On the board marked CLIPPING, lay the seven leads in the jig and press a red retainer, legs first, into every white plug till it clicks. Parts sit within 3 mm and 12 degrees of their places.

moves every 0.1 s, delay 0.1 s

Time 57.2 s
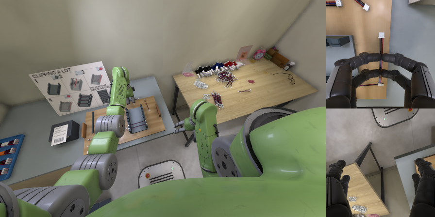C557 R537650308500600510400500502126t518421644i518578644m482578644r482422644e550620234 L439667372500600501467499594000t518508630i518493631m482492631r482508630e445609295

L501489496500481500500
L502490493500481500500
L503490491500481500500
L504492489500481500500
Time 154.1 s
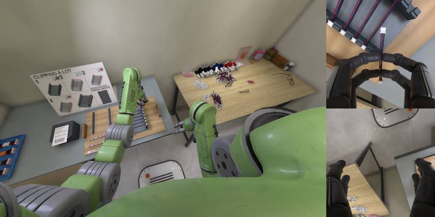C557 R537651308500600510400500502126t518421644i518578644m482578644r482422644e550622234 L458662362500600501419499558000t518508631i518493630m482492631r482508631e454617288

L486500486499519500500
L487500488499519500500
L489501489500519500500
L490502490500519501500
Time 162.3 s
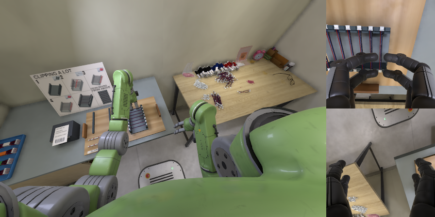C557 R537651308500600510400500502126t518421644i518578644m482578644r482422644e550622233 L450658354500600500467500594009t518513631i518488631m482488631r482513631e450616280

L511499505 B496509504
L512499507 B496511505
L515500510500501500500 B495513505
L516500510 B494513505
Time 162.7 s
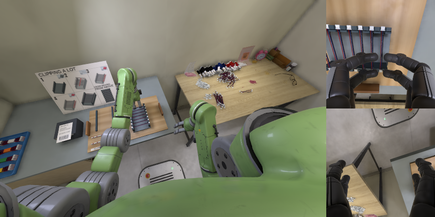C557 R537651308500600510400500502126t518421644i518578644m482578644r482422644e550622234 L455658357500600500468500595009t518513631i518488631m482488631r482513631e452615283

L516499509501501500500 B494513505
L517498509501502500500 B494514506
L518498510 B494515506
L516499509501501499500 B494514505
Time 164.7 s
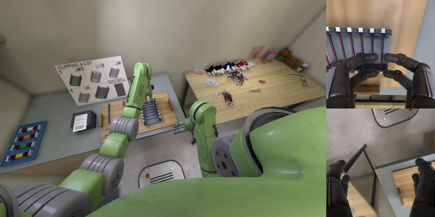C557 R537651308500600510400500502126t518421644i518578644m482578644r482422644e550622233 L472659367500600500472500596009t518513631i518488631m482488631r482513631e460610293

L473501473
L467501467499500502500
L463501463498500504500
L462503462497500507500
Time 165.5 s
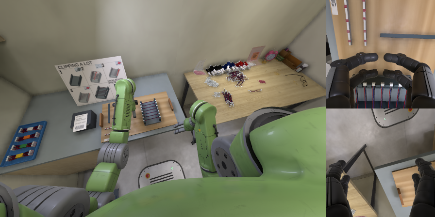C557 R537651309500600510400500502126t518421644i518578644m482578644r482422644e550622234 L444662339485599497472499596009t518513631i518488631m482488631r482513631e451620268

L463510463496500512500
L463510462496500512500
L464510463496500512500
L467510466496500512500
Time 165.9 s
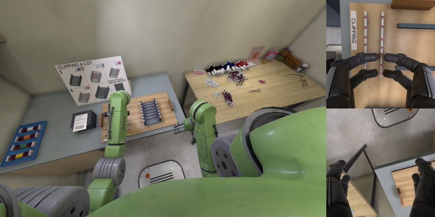C557 R537651309500600510400500502126t518421644i518578644m482578644r482422644e550622234 L428667323469595492473499596009t518513631i518488631m482488631r482513631e450623255

L471510470496500512500
L478510478497500509500
L486508486498500506500
L493505493498500504500
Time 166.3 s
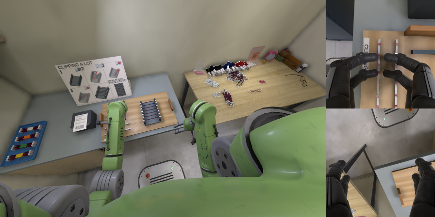C557 R537651309500600510400500502126t518421644i518578644m482578644r482422644e550622234 L417670312456589488473499596009t518513631i518488631m482488631r482513631e449626244

L498502497
hold
hold
hold
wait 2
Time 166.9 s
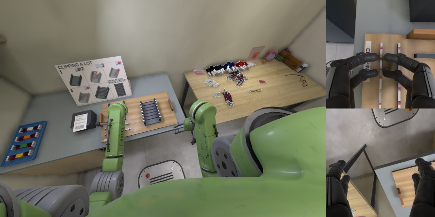C557 R537651309500600510400500502126t518421644i518578644m482578644r482422644e550622234 L416671311454588487473500596009t518513631i518488631m482488631r482513631e449627243

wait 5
L500501499
L500503500500499500500
L500504500500498500500
L500504500500498500500
L500502499
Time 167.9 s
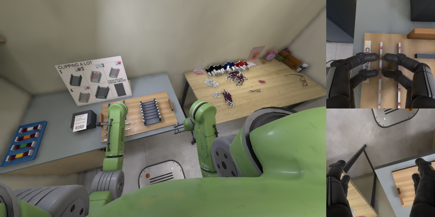C557 R537651309500600510400500502126t518421644i518578644m482578644r482422644e550622234 L416672311454588486471500596009t518513631i518488631m482488631r482513631e449627244

hold
hold
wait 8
L501499500
L501498500
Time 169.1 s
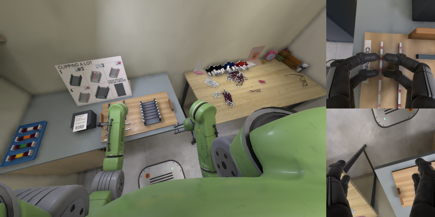C557 R537651309500600510400500502126t518421644i518578644m482578644r482422644e550622234 L416673311454588486470500596009t518513631i518488631m482488631r482513631e449628244

L501499500
L500501499
L500501499
hold
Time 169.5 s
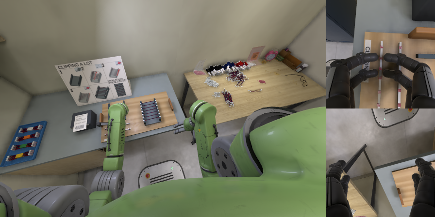C557 R537651309500600510400500502126t518421644i518578644m482578644r482422644e550622234 L416673311454588486470500596009t518513631i518488631m482488631r482513631e449627244

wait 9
Lt500499500i500501500m500501500r500499500
Lt500495500i500505500m500505500r500495500
hold
L500498500t500496500i500505500m500505500r500495500
L501492500t500496500i500505500m500505500r500495500
L504486501t500496500m500500499r500500499
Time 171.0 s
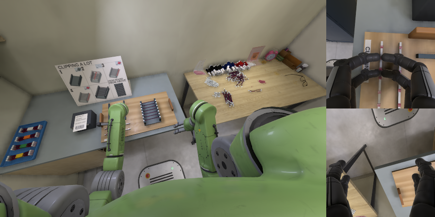C557 R537651309500600510400500502126t518421644i518578644m482578644r482422644e550622234 L416673311454588486471500596000t518508631i518492631m482492631r482509631e449627244

L514481504t500500499i500503498m500504497r500496497
L526480508
L537485512500500501500
Re500501500 L545491515500501501500e509485516
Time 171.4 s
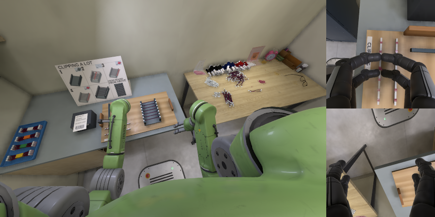C557 R537651309500600510400500502126t518421644i518578644m482578644r482422644e550622234 L422666313454588486471500596000t518508631i518494631m482492631r482509631e450623246

L549493516500503502500t500499499
L550493516500504503500
L549494515499504504500
L549493516499505504500
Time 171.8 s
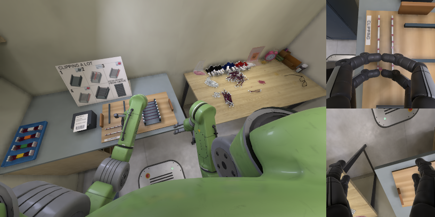C557 R537652309500600510400500502126t518421644i518578644m482578644r482422644e550623234 L442663320450586487474499597000t518508630i518494630m482492631r482509631e455618254

L549494516500505504500
L549495516500505503500
L549496515499505503500
L550498515499504504500
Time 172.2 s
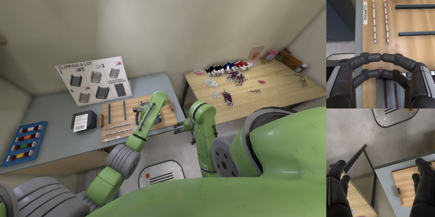C557 R537652309500600510400500502126t518421644i518578644m482578644r482422644e550623234 L463661328443582490481499598000t518508630i518494630m482492631r482509631e465613264

L550498516500504504500
L548499516500505503500
L544501514500504502500
L538504512500502501500
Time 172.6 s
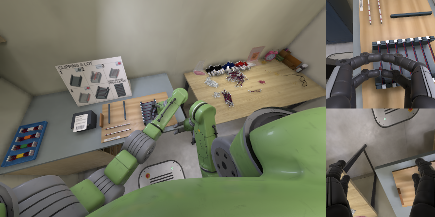C557 R537652308500600510400500502126t518421644i518578644m482578644r482422644e550623234 L484660335437577492488500599000t518508630i518494630m482492631r482509631e480607276

L522509507
L506514502
L497512499
L495506498
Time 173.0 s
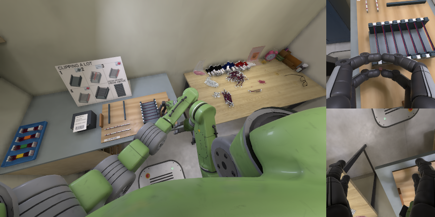C557 R537652308500600510400500502126t518421644i518578644m482578644r482422644e549623234 L495663338435576493489500599000t518508630i518494630m482492631r482509631e488607282

L496502498
hold
hold
hold
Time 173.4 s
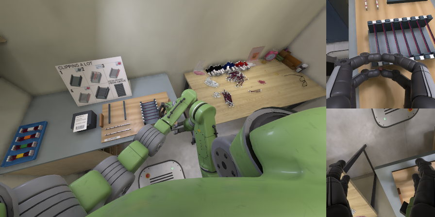C557 R537652308500600510400500502126t518421644i518578644m482578644r482422644e550623234 L494665338436576493489500599000t518508630i518494630m482492631r482509631e488609282

hold
hold
L499500499
hold
hold
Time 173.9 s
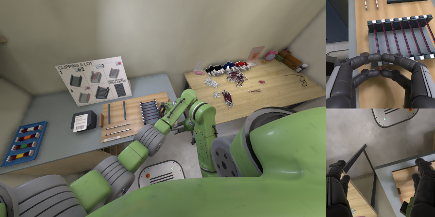C557 R537652308500600510400500502126t518421644i518578644m482578644r482422644e550623234 L494665338436576493489500599000t518508630i518494630m482492631r482509631e488609281

hold
L499499499
L499499499500501500500
L498499499
L498499499500501500500
L498499498e499498498
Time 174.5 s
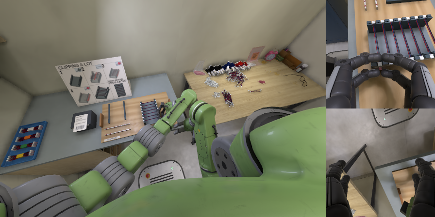C557 R537652308500600510400500502126t518421644i518578644m482578644r482422644e550623234 L494665338436576494490500600000t518508630i518494630m482492631r482509631e487609281

L498500498e499497499
Re500501500 Le499496499
L498500498
hold
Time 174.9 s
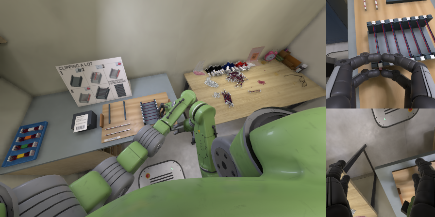C557 R537653308500600510400500502126t518421644i518578644m482578644r482422644e550624234 L493666338436576494491500600000t518508630i518494630m482492631r482509631e487609281

L499499498
hold
L499499498
hold
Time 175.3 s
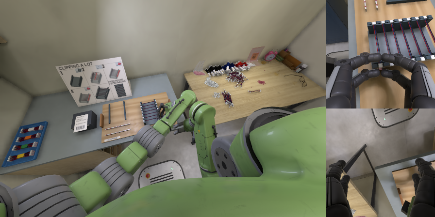C557 R537653308500600510400500502126t518421644i518578644m482578644r482422644e550624234 L493666338436576494491500600000t518508630i518494630m482492631r482509631e487609281

hold
hold
hold
hold
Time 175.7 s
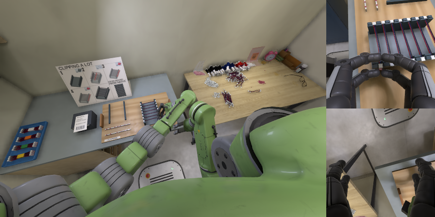C557 R537653308500600510400500502126t518421644i518578644m482578644r482422644e550624234 L493666338436576494491500600000t518508630i518494630m482492631r482509631e487609280

hold
hold
hold
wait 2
L499500498501496495500
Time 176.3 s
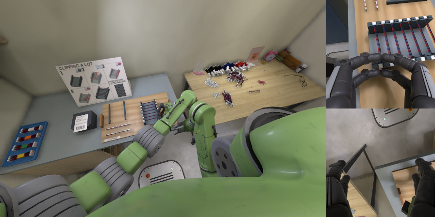C557 R537653308500600510400500502126t518421644i518578644m482578644r482422644e550624234 L493666338436576494491500600000t518508630i518494630m482492631r482509631e487609280

L498500498502491491500
L496500498502489489500
L496500498502490489500
L497499498501493493500
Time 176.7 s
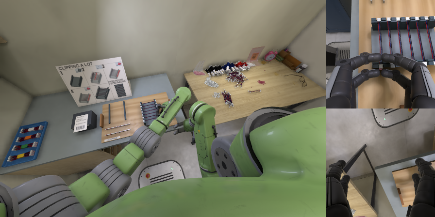C557 R537653308500600510400500502126t518421644i518578644m482578644r482422644e550624234 L492667337447584489478499598000t518508630i518494630m482492631r482509631e483610280

L499499499
hold
hold
hold
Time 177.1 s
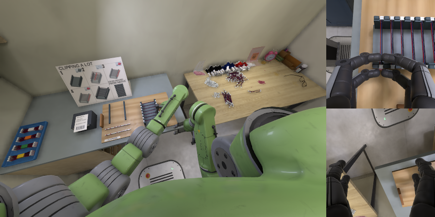C557 R537653308500600510400500502126t518421644i518578644m482578644r482422644e550624234 L492667337451586487474500597000t518508630i518494630m482492631r482509631e481611280

hold
hold
hold
hold
hold
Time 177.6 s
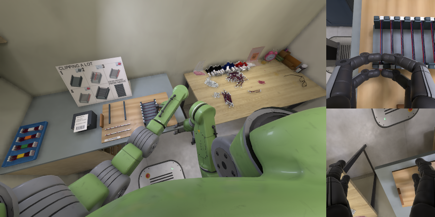C557 R537653308500600510400500502126t518421644i518578644m482578644r482422644e550624234 L492667337451586487474500597000t518508630i518494630m482492631r482509631e481611280

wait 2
Lt500501500i500500499m500502498r500497498
Lt500503500i500496500m500499499r500500499
L499498499t500504501i500494501m500496500r500503500e500496500
L502492499i500494501m500496500r500504500
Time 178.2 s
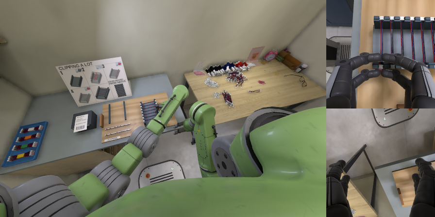C557 R537653309500600510400500502126t518421644i518578644m482578644r482422644e550624234 L492667337451586487474500597000t518509630i518493630m482491631r482509631e481611280

L501486499
L486486494t500501500
R498499499 L467490488
R491500502500498500500 L454495484
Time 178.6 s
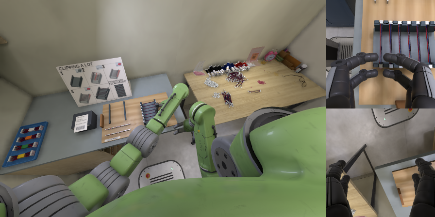C557 R537654308500600510400500502126t518421644i518578644m482578644r482422644e549624234 L490663336451586487474499597008t518512631i518488631m482488631r482513631e479608279

R482501507499495499500 L447498482
R472502514498491499500 L446501482
R463503519497489499500 L446503483
R456504523497487500500 L446505483500499500500
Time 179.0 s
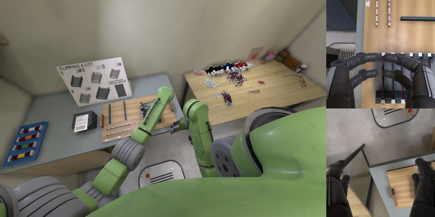C557 R530655312500600508400501495126t518421644i518578644m482578644r482422644e551624241 L470662330452587488474499597009t518512631i518488631m482488631r482513631e467611268

R452505524497487500500 L447507482
R450504525497487500500 L447509482
R449504525497487501500 L446509482
R449504525498490502500 L446509482499500500500
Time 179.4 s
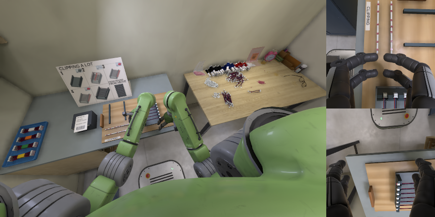C557 R510657322501600502403502476126t518421644i518578644m482578644r482422644e545623259 L447665322453587488474499596009t518512631i518488631m482488631r482513631e456617255

R450504525500494501500 L447509481
R454504523501497501500 L448508482
R460504520 L448508482500499501500
R472506514 L452509483500499500500
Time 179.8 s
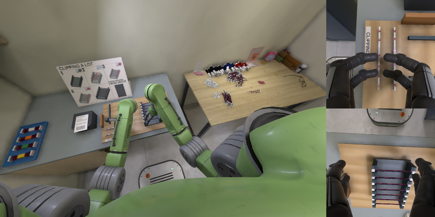C557 R489659333502600499406501466126t518421644i518578644m482578644r482422644e532623276 L425669314454588487474500596009t518512631i518488631m482488631r482513631e451622245

R484509508 L459509485
R494506503 L470508488
L480507492
R501500500 L490504496
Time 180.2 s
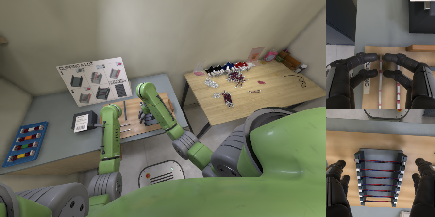C557 R481663337501600500406501466126t518421644i518578644m482578644r482422644e527626281 L407673308455588487473501596009t518512631i518488631m482488631r482513631e449625240

hold
R501499500
hold
hold
hold
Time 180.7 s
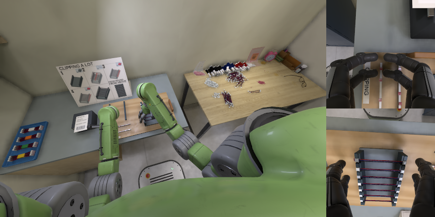C557 R481663337500600500406500466126t518421644i518578644m482578644r482422644e527626281 L404674307454588487473500596009t518512631i518488631m482488631r482513631e449626240

L501499499
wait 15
R500503499 L501501500e500507500
R500507500 L501503500501501500500e500507500
R500509500 L501503500500502500500
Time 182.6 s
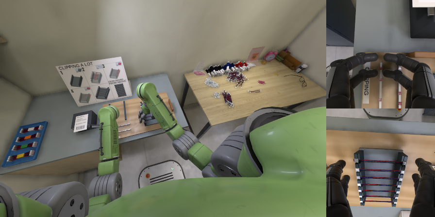C557 R480662337500600500406500466126t518421644i518578644m482578644r482422644e527625281 L405673307454588487473500596009t518512631i518488631m482488631r482513631e449625240

R500507500e501502500 L500502500500502500500
R501506499e502500499 L500502500
R501504499e502500500
R501502499e501500500
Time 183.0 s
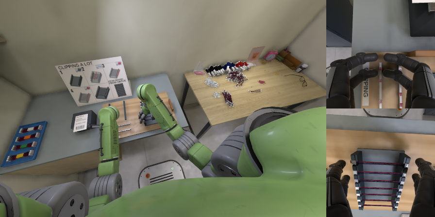C557 R480665337500600500406500466126t518421644i518578644m482578644r482422644e527627281 L405674308454588488475500597009t518512631i518488631m482488631r482513631e449626240

Re500500501 L501499500
hold
hold
hold
hold
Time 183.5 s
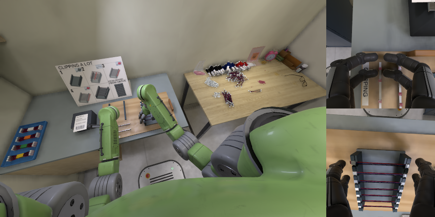C557 R480666337500600500406500466126t518421644i518578644m482578644r482422644e527627281 L405674308454588488475500597009t518512631i518488631m482488631r482513631e449626240

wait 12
R501500499t500510502i500495502m500495502r500505502
Rt500515502i500489502m500489502r500511502
Rt500513502i500488502m500488502r500512502
Rt500504501i500493501m500493501r500507501
Rt500489498i500495500m500495500r500505500
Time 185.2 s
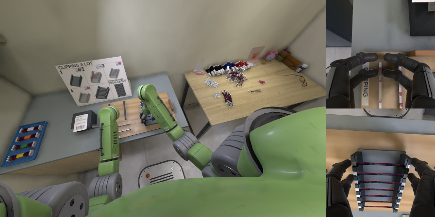C557 R480666337500600500406500466119t518433646i518568646m482567647r482432647e527627281 L405674308454588488475500597009t518512631i518488631m482488631r482513631e449626240

Rt500493500i500498501m500499501r500501501
Rt500506503i500488503m500489503r500512503
R501499500t500521505i500474504m500475503r500527504
Rt500530505i500459502m500460501r500542502
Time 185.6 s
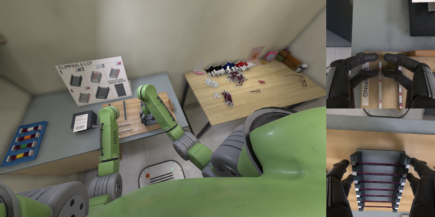C557 R480666337500600500406500466118t518431648i518566647m482564648r482433647e527627281 L405674308454588488475500597009t518512631i518488631m482488631r482513631e449626240

Rt500527503i500456501m500458500r500545501
R501500500500500500500m500458500
Rt500524502i500456500m500457499r500545500
hold
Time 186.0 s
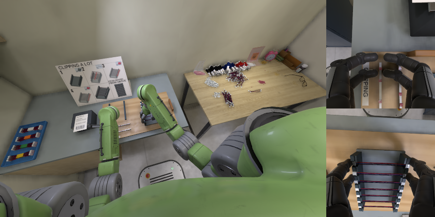C557 R480666337500600500406500466113t519435648i518565647m482563648r482434647e527627281 L405674308454588488475500597009t518512631i518488631m482488631r482513631e449626240

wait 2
Rt500518502i500467502m500468501r500534502 Lt500497500i500503500m500503500r500497500
Rt500506501i500489502m500489502r500511502 Lt500495500i500505500m500505500r500495500
Rt500499500i500501500m500501500r500499500 Lt500495500i500505500m500505500r500495500
Rt500499500i500501500m500501500r500499500 Lt500496500i500506500m500505500r500495500
R501499499t500499500i500501500m500501500r500499500 Lt500496500m500505500r500495500
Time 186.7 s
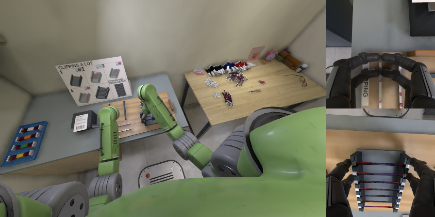C557 R480666338500600500406500466118t519433648i518567647m482565647r482433647e527627281 L405674308454588488475500597000t518507631i518492631m482492631r482509631e449626240

Rt500498501i500501501m500501501r500498501 L501498499t500500499i500502498m500503498r500497498
Rt500494500i500505500m500505500r500494500 L502492499i500502497m500503497r500496496
R501498499t500490497i500511497m500512497r500490497 L504485501m500503497r500496496
R501492499i500509497m500510497 L514481505
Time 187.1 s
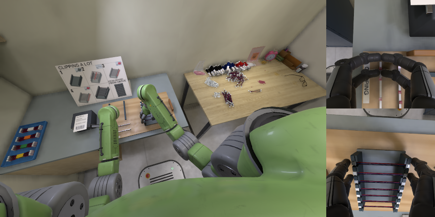C557 R481666337500600500406500466126t519428648i518571647m482569647r482428647e527627281 L405672308454588488475500597000t518507630i518494630m482491631r482508631e449626240

R502485500t499495497 L526481509
R512482503 L538486514
R524482508m500501499 L546491517500501501500
R536488513499500501500 L549494519499502503500
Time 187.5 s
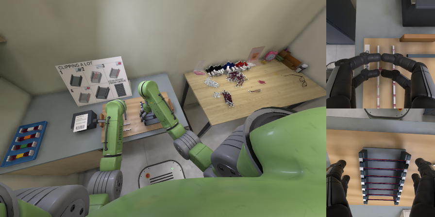C557 R484660339500600500406500466126t518422645i518578644m482578645r482422644e528624281 L418665313453588489476499597000t518508630i518494630m482491631r482508631e450622243

R545493516499501502500 L549494519499503503500
R549496517499501503500m500501500 L549494519500503503500
R550497517499501504500 L549495518500503503500
R550497517499502505500 L549495518500503503500
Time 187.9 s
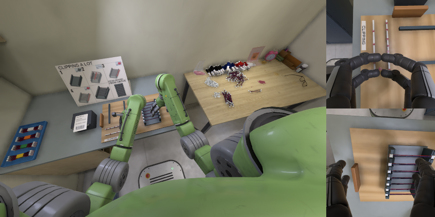C557 R503657346496600499406495467126t518421644i518578644m482579644r482421644e534621281 L438663322448585490480499598000t518508630i518494630m482491631r482508631e454619252

R549497518499502505500 L549494518500503503500
R549497517498502504500 L548495519499503503500
R549496517498502504500 L548496519499502503500
R549496518499502505500 L549497518500503503500
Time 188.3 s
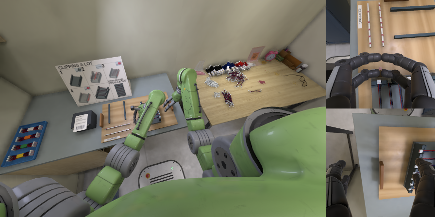C557 R524655354487599496406487470126t518421644i518578644m482579644r482421644e541619284 L459661330442581491484500599000t518508630i518494630m482491631r482508631e463613264

R548497517499501505500 L549498517500503503500
R544496515499501505500e509496510 L548498518500503503500e534478529
R538496513499502504500 L547498518500503502500
R528497509499502503500 L544500517500502501500
